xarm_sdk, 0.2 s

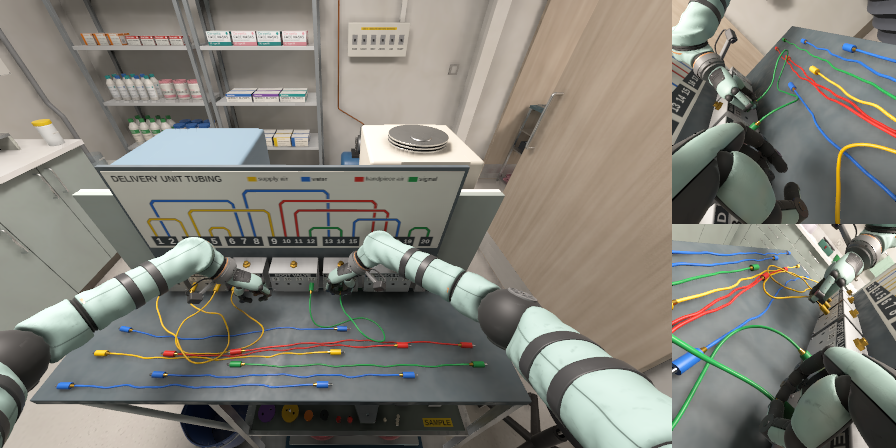R 508 -8 40, 0 0 -100, 4 100 0, 0, tips 18 29 90, 17 42 91, 5 37 53. L 468 213 63, 0 0 -100, -14 99 0, 6, tips 15 -26 91, 15 -53 92, 5 -36 62. Base. Head 0 38. Camera 86 0 642, 77 0 -63, 0 -100 0
right.set_servo_cartesian([507.7, -8.3, 40.0, -180.0, 0.1, 177.6])
right.set_gripper_position(0)
right.move_thumb(18.2, 29.3, 89.6)
right.move_index(16.9, 42.1, 91.1)
right.move_middle(5.4, 37.4, 53.1)
left.set_servo_cartesian([468.1, 213.3, 62.6, -180.0, -0.1, -171.9])
left.set_gripper_position(67)
left.move_thumb(14.9, -25.6, 90.9)
left.move_index(15.0, -52.8, 91.7)
left.move_middle(5.3, -36.2, 62.5)
base.move(0.0, 0.0, 0.0)
head.move(0.0, 38.0)

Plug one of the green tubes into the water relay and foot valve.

right.set_servo_cartesian([512.0, -8.7, 36.9, -179.8, -0.2, 177.4])
right.set_gripper_position(2)
right.move_thumb(15.7, 35.8, 87.6)
right.move_index(17.4, 37.6, 87.6)
right.move_middle(5.4, 36.9, 55.0)
left.set_servo_cartesian([470.9, 213.5, 61.1, -180.0, -0.3, -171.9])
left.set_gripper_position(70)
left.move_thumb(15.0, -25.3, 90.7)
left.move_index(15.0, -52.6, 91.7)
left.move_middle(5.3, -36.3, 62.6)
base.move(0.1, 0.0, 0.0)
head.move(0.0, 37.8)
